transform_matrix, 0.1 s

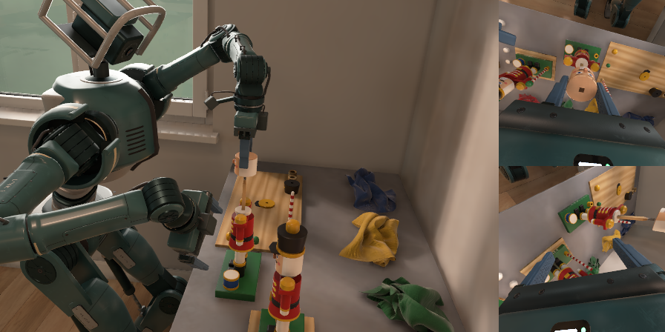R 356 -284 979, 26 63 -73, 10 73 67, 110. L 402 -85 1076, 0 0 -100, 1 100 0, 51. Base. Camera 500 -1062 1501, -8 91 -41, 99 11 5
right matrix: -0.960 0.097 0.263 0.356 0.247 0.733 0.634 -0.284 -0.131 0.673 -0.728 0.979; gripper: 0.110
left matrix: -1.000 0.007 -0.003 0.402 0.007 1.000 -0.004 -0.085 0.003 -0.004 -1.000 1.076; gripper: 0.051
base: 0.000 0.000 0.000

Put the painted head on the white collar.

left matrix: -1.000 0.007 -0.003 0.403 0.007 1.000 -0.004 -0.085 0.003 -0.004 -1.000 1.067; gripper: 0.043
